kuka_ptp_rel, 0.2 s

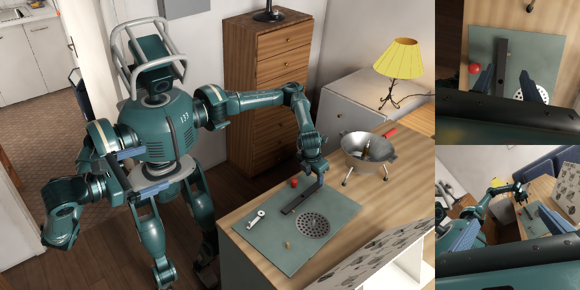R joints 70 39 -14 91 -50 88 -15, 424 -168 457, -8 99 -15, 97 4 -25, 110. L joints 96 72 -96 106 -102 99 125, 420 426 110, -2 29 -96, 100 4 -1, 48. Torso joints 428. Base. Camera 1027 -327 978, -69 39 -61, 52 85 -4

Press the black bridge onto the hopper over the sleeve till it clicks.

R: PTP_REL {A1 0.01, A2 0.01, A3 0.01, A4 0.08, A5 0.00, A6 -0.04, A7 0.05}
L: PTP_REL {A1 -3.44, A2 -3.23, A3 -0.72, A4 0.95, A5 -0.02, A6 -1.86, A7 9.43}
